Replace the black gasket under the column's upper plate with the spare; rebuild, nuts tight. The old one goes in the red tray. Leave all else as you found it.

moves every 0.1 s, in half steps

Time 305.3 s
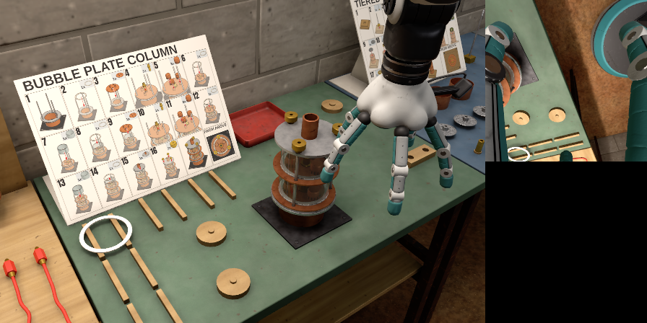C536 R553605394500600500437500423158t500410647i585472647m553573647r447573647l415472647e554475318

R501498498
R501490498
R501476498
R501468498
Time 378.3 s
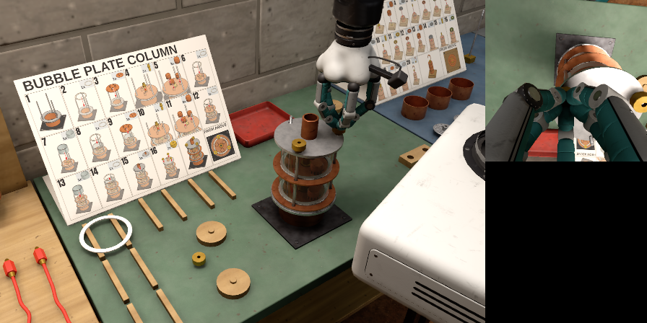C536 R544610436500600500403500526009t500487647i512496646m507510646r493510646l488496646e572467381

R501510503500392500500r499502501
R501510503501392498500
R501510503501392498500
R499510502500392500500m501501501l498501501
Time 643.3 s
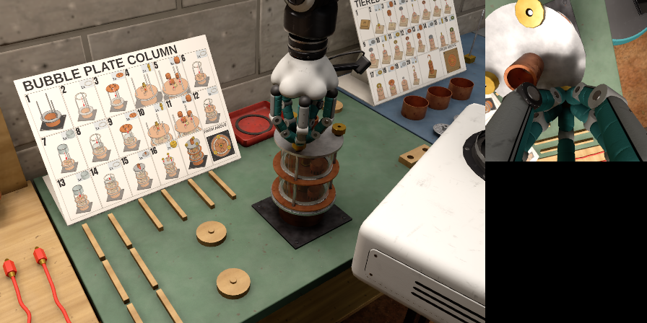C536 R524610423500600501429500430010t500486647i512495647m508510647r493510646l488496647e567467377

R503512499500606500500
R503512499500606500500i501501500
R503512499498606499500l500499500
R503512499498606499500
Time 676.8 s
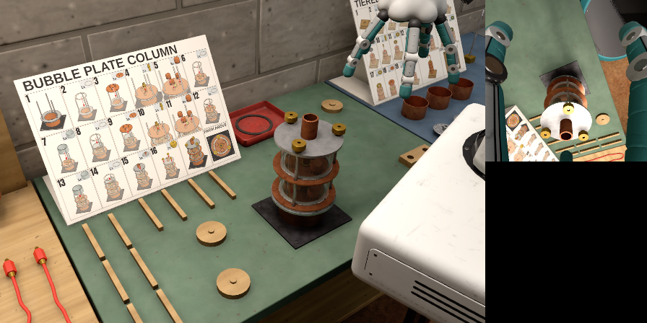C536 R567587442500600500431500428158t500410647i585472647m553573647r447573647l414472647e582464361

done
